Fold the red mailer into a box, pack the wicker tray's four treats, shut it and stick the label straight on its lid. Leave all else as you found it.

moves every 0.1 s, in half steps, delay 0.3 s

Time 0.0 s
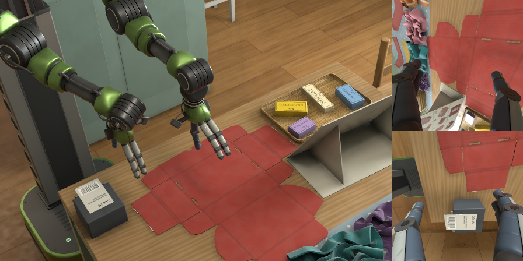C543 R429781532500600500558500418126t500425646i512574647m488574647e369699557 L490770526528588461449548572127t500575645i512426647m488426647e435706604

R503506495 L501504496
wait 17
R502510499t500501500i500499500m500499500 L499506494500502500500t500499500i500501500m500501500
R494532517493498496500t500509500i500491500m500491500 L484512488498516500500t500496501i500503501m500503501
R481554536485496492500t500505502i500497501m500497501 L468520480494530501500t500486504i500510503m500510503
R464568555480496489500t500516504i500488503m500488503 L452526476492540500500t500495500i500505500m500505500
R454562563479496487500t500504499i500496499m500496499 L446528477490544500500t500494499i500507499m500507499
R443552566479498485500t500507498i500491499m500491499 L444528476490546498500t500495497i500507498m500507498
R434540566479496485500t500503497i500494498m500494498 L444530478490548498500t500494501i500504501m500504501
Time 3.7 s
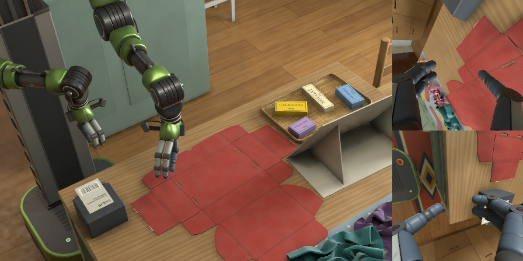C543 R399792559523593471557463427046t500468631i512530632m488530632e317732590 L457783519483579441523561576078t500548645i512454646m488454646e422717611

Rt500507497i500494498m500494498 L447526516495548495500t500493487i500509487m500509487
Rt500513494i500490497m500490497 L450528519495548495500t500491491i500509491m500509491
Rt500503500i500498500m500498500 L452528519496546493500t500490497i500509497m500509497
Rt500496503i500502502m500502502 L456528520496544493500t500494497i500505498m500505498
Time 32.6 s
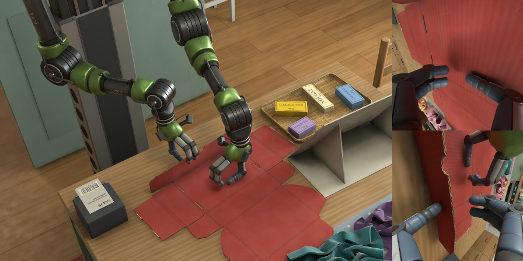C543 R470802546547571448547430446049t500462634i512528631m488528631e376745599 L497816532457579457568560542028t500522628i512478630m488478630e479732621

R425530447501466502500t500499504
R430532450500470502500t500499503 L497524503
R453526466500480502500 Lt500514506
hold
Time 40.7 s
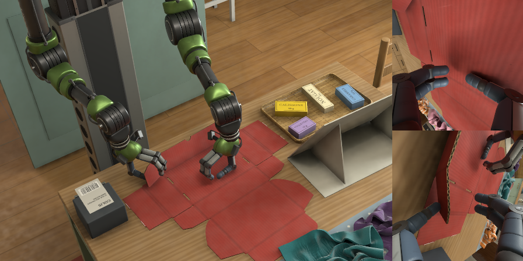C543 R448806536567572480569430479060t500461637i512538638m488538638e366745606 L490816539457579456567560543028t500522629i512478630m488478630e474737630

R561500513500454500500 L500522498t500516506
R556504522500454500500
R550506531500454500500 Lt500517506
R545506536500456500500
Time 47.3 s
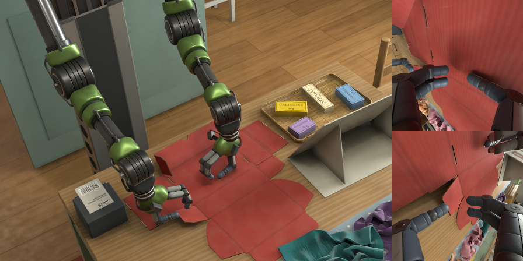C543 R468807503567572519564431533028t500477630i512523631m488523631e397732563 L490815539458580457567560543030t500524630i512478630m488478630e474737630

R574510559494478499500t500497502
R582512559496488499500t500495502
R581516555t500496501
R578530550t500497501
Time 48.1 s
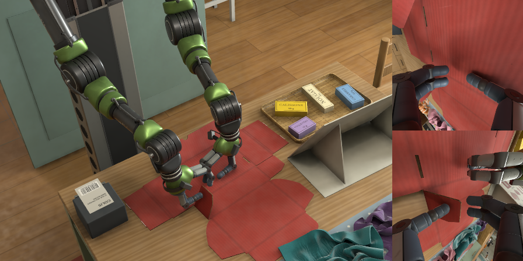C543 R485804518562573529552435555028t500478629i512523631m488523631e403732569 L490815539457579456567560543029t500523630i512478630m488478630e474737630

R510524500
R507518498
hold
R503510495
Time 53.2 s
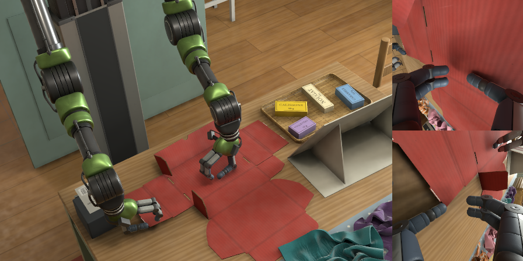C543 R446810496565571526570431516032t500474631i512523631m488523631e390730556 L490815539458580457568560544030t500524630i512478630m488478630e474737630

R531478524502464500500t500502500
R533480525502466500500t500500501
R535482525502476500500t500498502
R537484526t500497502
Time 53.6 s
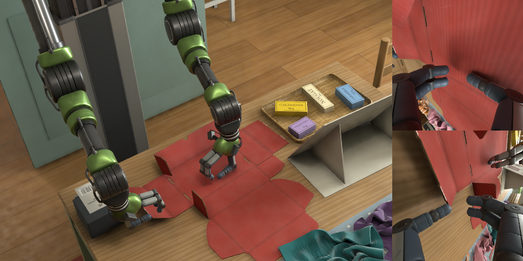C543 R449805499558572538566431529025t500481628i512523631m488523631e393729555 L490815539458579457567560543029t500524630i512478630m488478630e474737630

R539488524t500496502
R536492519t500494501i500501500m500501500
R507504498
R470516470t500496500i500502500m500502500
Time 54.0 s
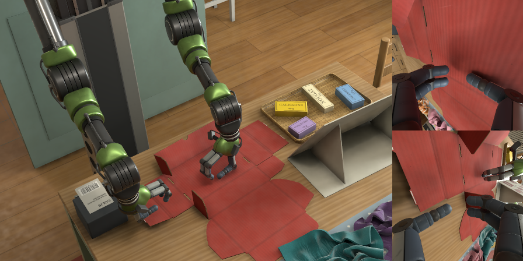C543 R453800504551572547561431539025t500481629i512523631m488523631e396728555 L490815539457579457567560543029t500523630i512478630m488478630e474737630

R439534446t500496500i500504500m500504500
R431546438i500503500m500503500
R448542452
R472528471 Lt500516505
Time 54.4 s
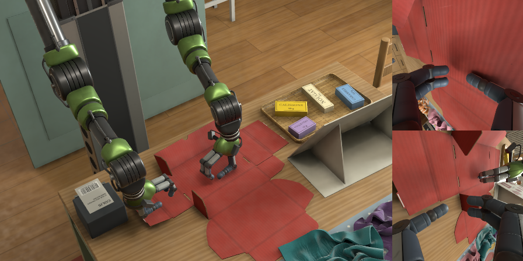C543 R455799506551572547561431539032t500475630i512524631m488524631e396728556 L490815539457579456567560543029t500523630i512478630m488478630e474737630

hold
hold
hold
R503522495494498509500
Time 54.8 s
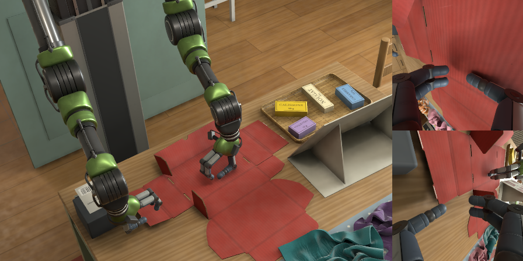C543 R445805498552571547561431538037t500472630i512527631m488527631e394725549 L490815539458579457567560543029t500523630i512478630m488478630e474737630

R500538492488498516500 Lt500516506
R502550492485498521500
R504552493482498524500
R507552498479498528500
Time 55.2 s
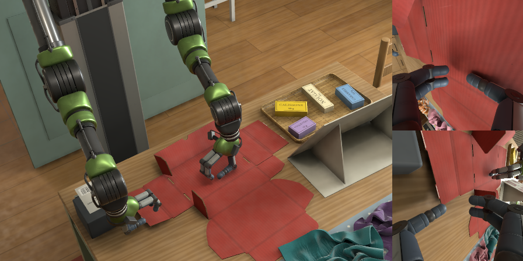C543 R445805498551573547562432539037t500472630i512527631m488527631e394725549 L490815539457579457567560543029t500523629i512478630m488478630e474737630

R512550501478496532500
R526538511
R539520518496500507500
R544508521506502493500
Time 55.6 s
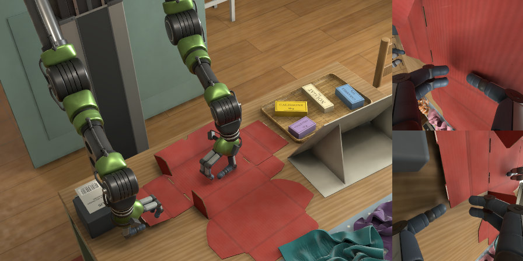C543 R444813497540583539569445547037t500472630i512527631m488527631e397725551 L490815539457579457567560543029t500523629i512478630m488478630e474737630

R540502520512502484500
R534496514515502481500
R530490511516502477500
R526472512511502470500
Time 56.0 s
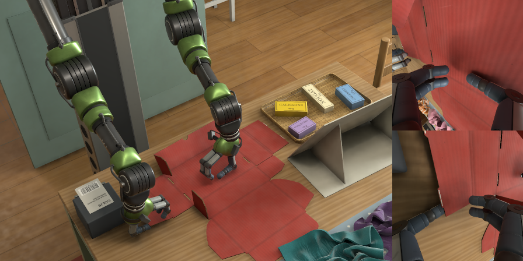C543 R448816501533588535573453550037t500472630i512527631m488527631e401724553 L490815539457579457567560543029t500523629i512478630m488478630e474737630

R525454516507502465500
R524432527506502468500
R528418536506500475500
R535416550508500483500t500501499
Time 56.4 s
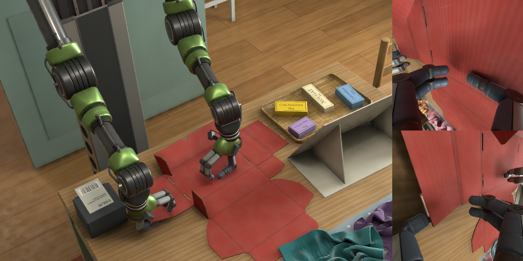C543 R453814504542581541568442545038t500472630i512527631m488527631e400726554 L490815539457579457567560543029t500523629i512478630m488478630e474737630

R543424562507500487500
R545438577509500490500
R545452587509498490500
R540470598508498492500
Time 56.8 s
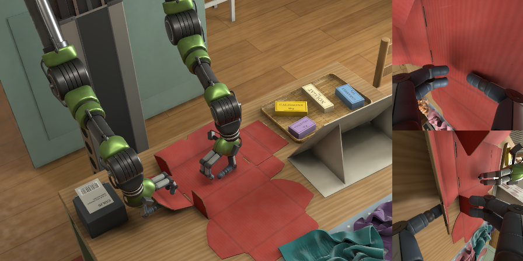C543 R457801509556571543557430543039t500471630i512527631m488527631e393733564 L490815539457579457567560543029t500523629i512478630m488478630e474737630

R536484604508500492500
R533500609508500492500t500501500
R527510609506500491500
R509516607502498490500
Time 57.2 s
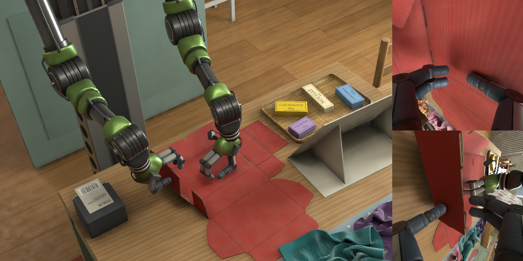C543 R464790523560566545553425540038t500472629i512527631m488527631e390738574 L490815539457579457567560543029t500523629i512478630m488478630e474737630

R487516604498500489500m500499500
R455510600491500485500t500502499i500498499m500497499
R436502595484500482500t500505498i500495498m500495498 L500518500500500502500t500517506i500499500m500499500
R445500567485500484500t500507498i500493498m500494498 L502490500504496491500
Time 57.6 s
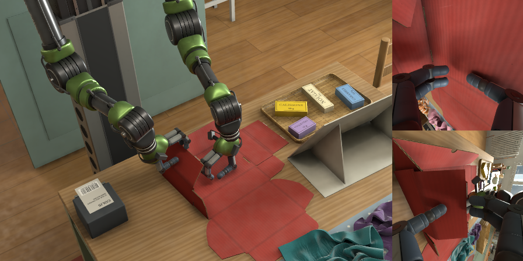C543 R468789542563562547549421538037t500473629i512527631m488527631e385742586 L490815539457579456567560543029t500523629i512478630m488478630e474737630

R471500534t500498502i500500501m500501501 L505456505509490480500t500519506i500498500m500498500
R494502509m500503501 L512430517507478481500
R509502498500498500500t500497502i500502501m500502501 L519418531502466492500t500509501
R543496484496500507500 L521420559495460503500t500490497i500503499m500503499
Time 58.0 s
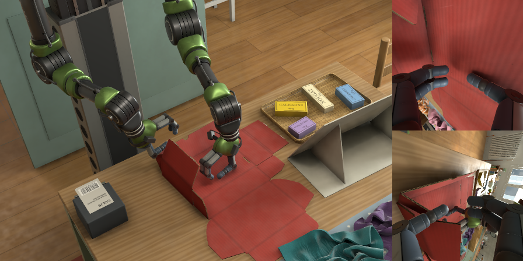C543 R460789559568559543543420543031t500476627i512524630m488523630e369745603 L490815539458580457567560544030t500524630i512477630m488477630e473737630

R583488465491502512500 L521424583494456509500t500493496i500497500m500497500
R610498445487504518500t500503499i500498500m500498500 L518434603492456508500t500492495
R618518432487504519500t500502500 L518446613493454511500t500496497i500494501m500494501
R611546424485504519500t500504498i500497499m500497499 L515464617493454511500t500496498
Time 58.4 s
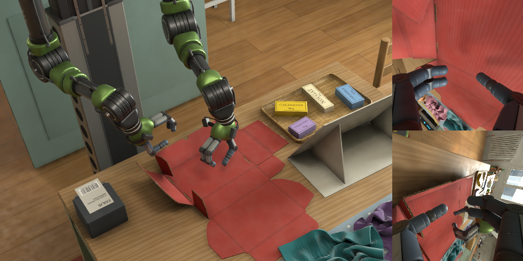C543 R460789561569559542541421545033t500475629i512524630m488524630e368745603 L493802543472584453564552556048t500540635i512476630m488476630e469741639

R603566424485504519500t500500501i500500501m500500501 L510480618493454511500t500499499i500496500m500496500
R590588435485504519500i500500501m500500501 L504492627492456508500i500497500m500497500
R576604449485504519500i500501500 L499500631492456508500t500503501i500496501m500496501
R551610467488502516500 L497506629492456508500
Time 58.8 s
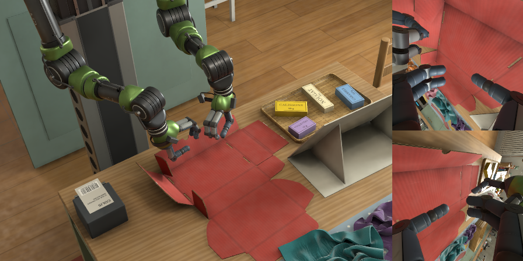C543 R478790551563569536549429550028t500477629i512522630m488522630e385743590 L496792562482580443544558568043t500532630i512472631m488472631e464745657

R527606482 L501510614494456509500t500504503i500496503m500496503
R512588493 L510518585494456509500i500497503m500497503
R509566498498502501500 L520526552494458509500t500504504i500497504m500497504
R507540498 L526548529494460509500t500502503i500498503m500498503
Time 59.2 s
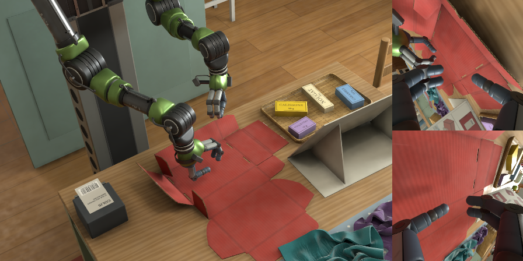C543 R491804543557577530556437554029t500477630i512522631m488523631e402736580 L496790581492577437525563574047t500532630i512469631m488469631e452744677

R504524499 L530568513494462507500t500503504i500497504m500497504
L532594504494462507500i500498503m500498503
Rt500494504 L532604495494464507500
Rt500492504 L522580495497474505500
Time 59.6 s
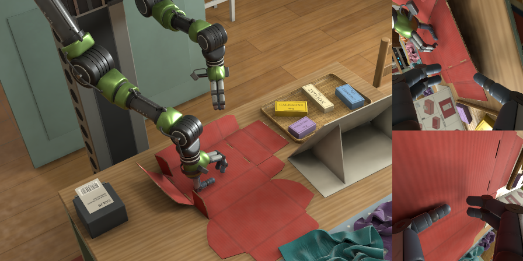C543 R494816541555579528558440555025t500480627i512523630m488523631e407733578 L499794595506574433500567574056t500537634i512464635m488464635e444742686

Rt500491505 L511546497
Rt500490505 L505516497
Rt500489506
Rt500488506
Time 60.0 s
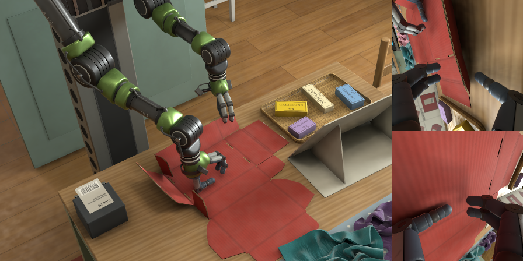C543 R494817541554580527559441555024t500482626i512523630m488523631e408733577 L503809596517572433483569570061t500539637i512462638m488462638e444742684

Rt500488507
Rt500487507
Rt500486507
Rt500486507 L503504497
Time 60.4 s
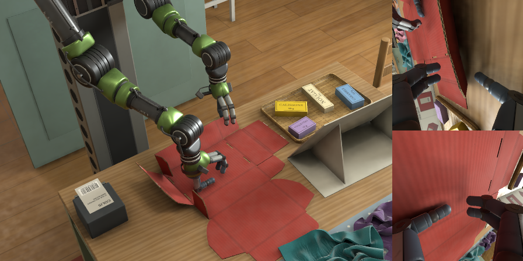C543 R494816541554580527559441555025t500480627i512523630m488523631e408733578 L504810596518572433481569570060t500539637i512462638m488462638e445742683

Rt500485507
Rt500485507
Rt500484507
Rt500484507
Rt500483507
hold
Rt500483507 L512500484500506500500
Rt500482507 L531496464500516500500
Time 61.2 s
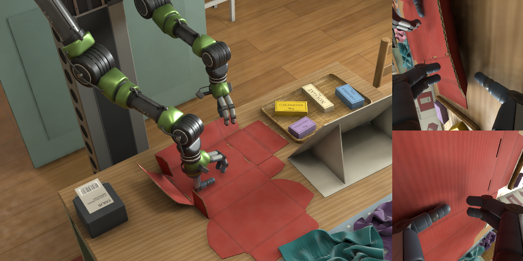C543 R494816541554580527559442555027t500479628i512523630m488523631e408733578 L504810596518572433481569570060t500539637i512462638m488462638e445742683

L544486445500528500500
Rt500482507 L544474437500538500500
Rt500481507 L530470435502544500500
L515470438500546500500
L498478440500546500500t500499500
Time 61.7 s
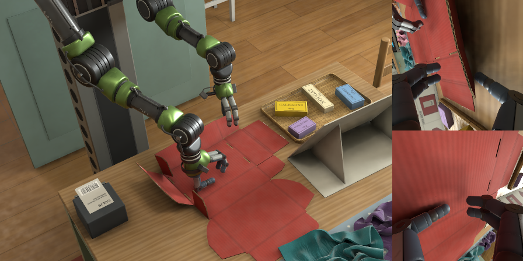C543 R494816541554580526559442555027t500478629i512523630m488523631e408733578 L508809592513572432487570571061t500539637i512462638m488462638e448744678

Rt500480507 L488484441500546500500t500498500
L476490445502546500500
Rt500480507 L470494447502546500500
L462500454500546500500t500498500
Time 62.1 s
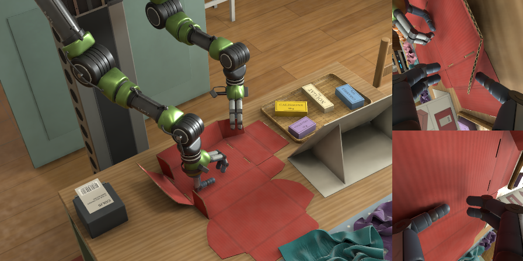C543 R494816541554580526560442555027t500478629i512523630m488523631e408733578 L511804583497572431503570572062t500540637i512462638m488462638e456745669

Rt500479507 L456504460500546502500t500498500
L453506466500546502500t500498500
L451508472500546500500t500498500
L449512479500546500500
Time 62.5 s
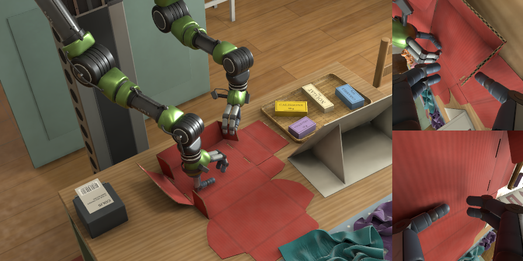C543 R494816541554580526560442555028t500478629i512523630m488523631e408733578 L505802574477572435525569568061t500540637i512462638m488462638e462745663

L445518489500546500500
Rt500479506 L438524499501544502500
Rt500478506 L434530511502544500500
L440530516500538500500
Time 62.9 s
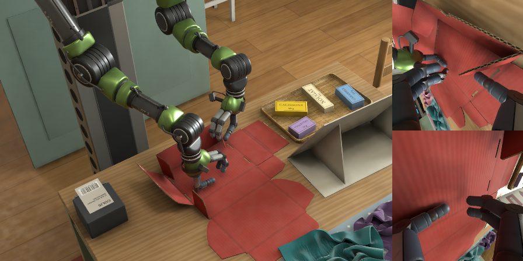C543 R494816542554580526560442555028t500477629i512523630m488523631e408733578 L496802569460572443542569559060t500538637i512462638m488462638e464745659

L459526515
L479518509
L489514503501502502500t500501500
L494514501
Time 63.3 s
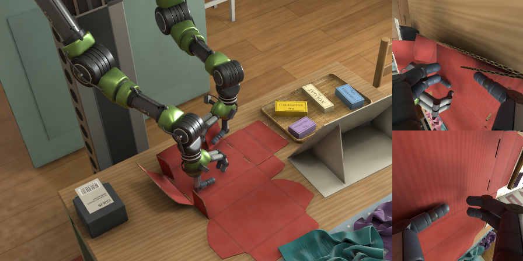C543 R494815542554580526560442555029t500477629i512523630m488523631e408733578 L485806571447572456556569546059t500538637i512462638m488462638e463745659

L494512499t500503501
L496512499
Lt500504501
L509502488499498498500t500500499i500502500m500502500
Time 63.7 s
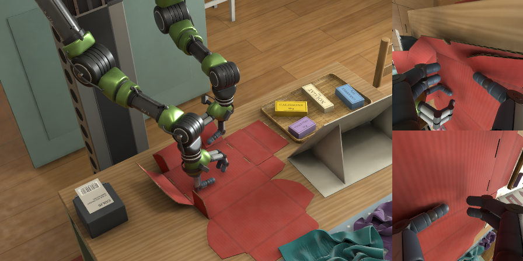C543 R494815542554580526560442555029t500476629i512523630m488523631e408733578 L482807573445572458558569543057t500536636i512462638m488462638e462745660

L532488469492498492500t500494498i500507499m500507499
L563470454489498487500t500488496i500511498m500511498
L589458448487500485500t500482494i500514496m500514496
L605460458491500487500t500489496i500509497m500509497
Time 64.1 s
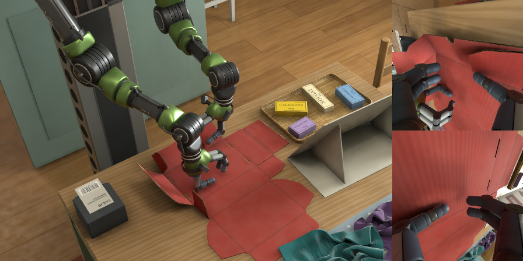C543 R494815542554580526560442555029t500476629i512523630m488523631e408733578 L482807573445572458558569543057t500536636i512462638m488462638e462745661

L617468475t500489490i500511489m500511489
L623482485501494496500t500495493i500507491m500507491
L625496487507484496500t500502497i500501495m500501495
L622512480512476493500t500509503i500495502m500495502
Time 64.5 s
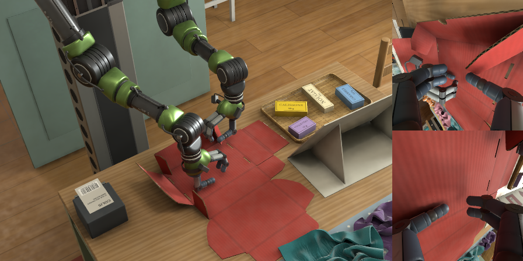C543 R494815542554580526560442555029t500477629i512523630m488523631e408733578 L494801566451574453563567539029t500521631i512475635m488475635e466745655

L620524474515468491500t500510505i500493504m500493504
L617534469517466490500t500504504i500498503m500498503
Rt500479507 L616546464517464490500t500501502i500500501m500500501
L596544470515470491500t500499500
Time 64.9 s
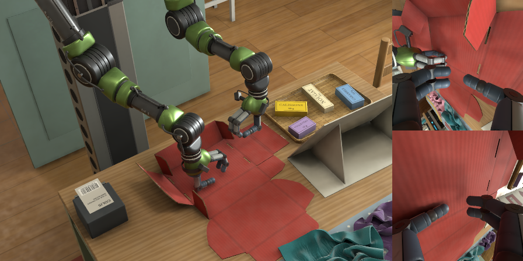C543 R494815542554580526560442555029t500476629i512523630m488523631e408733578 L515798564456576451562564544023t500520626i512480628m488480628e475742647

L561532480
hold
hold
hold
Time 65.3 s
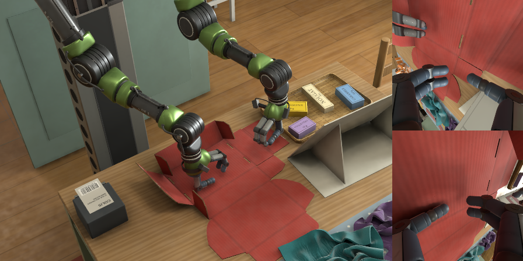C543 R494815542554580526560442555029t500477630i512523630m488523631e408733578 L534804560470582451555557561031t500524630i512477631m488477631e486737637

hold
Rt500480506 L502506492
hold
L502508492
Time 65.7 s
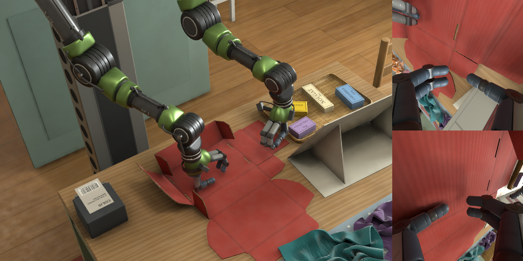C543 R494815542554580526560442555029t500476630i512523630m488523631e408733578 L538806559472583451553555564030t500524629i512477631m488477631e488736635

L502508490
hold
hold
hold
L520540486506488499500
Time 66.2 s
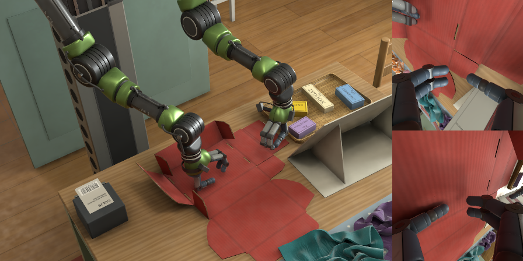C543 R494815542554580526560442555029t500476630i512523630m488523631e408733578 L537806559472583452553555564030t500524629i512477631m488477631e488736635

L533568481512478501500
L531578481512478501500
L516562483
L499540485
L490522483
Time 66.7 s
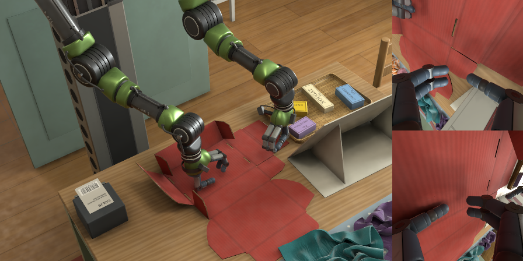C543 R494815542554580526560442555029t500476630i512523630m488523631e408733578 L540810558475584452550554568030t500524629i512477631m488477631e491733631

L486514482
L487512485
L489514487500500502500t500499501
L491514487497500505500
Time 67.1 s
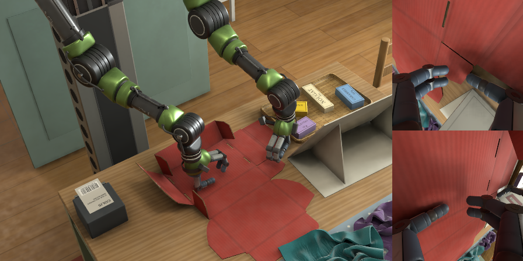C543 R494815542554580526560442555029t500476629i512523630m488523631e408733578 L541817556477585453546552572029t500523628i512477631m488477631e494730627

L490510489489500510500t500498502
Rt500481507 L490504491482502514500t500497502
L491498494475502517500
L491494494471502518500t500495501
